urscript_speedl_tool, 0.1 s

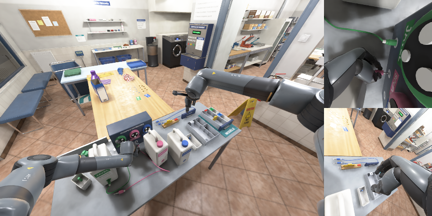R 158 418 515, 1 100 0, 28 0 96, 34, tips 17 22 124, 26 72 124, 6 72 124, -13 40 67. L -194 755 464, 19 46 87, 11 -89 44, 0, tips 12 -36 123, 24 -56 124, 6 -45 63, -14 -43 57. Base. Camera 1687, 0 63 77, 100 0 0

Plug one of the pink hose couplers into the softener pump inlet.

speedl(in_tool([0.000, 0.000, 0.000, 0.00, 0.00, 0.00]), a=5) # right
rq_move(165) # right
set_thumb([0.000, 0.000, 0.000]) # right
set_index([0.000, 0.000, 0.000]) # right
set_middle([0.000, 0.000, 0.000]) # right
set_ring([0.000, 0.000, 0.000]) # right
speedl(in_tool([0.019, 0.009, 0.013, 0.00, 0.00, 0.00]), a=5) # left
rq_move(255) # left
set_thumb([0.000, 0.000, 0.000]) # left
set_index([0.000, 0.000, 0.000]) # left
set_middle([0.000, 0.000, 0.000]) # left
set_ring([0.000, 0.000, 0.000]) # left
set_base([0.000, 0.000, 0.00])
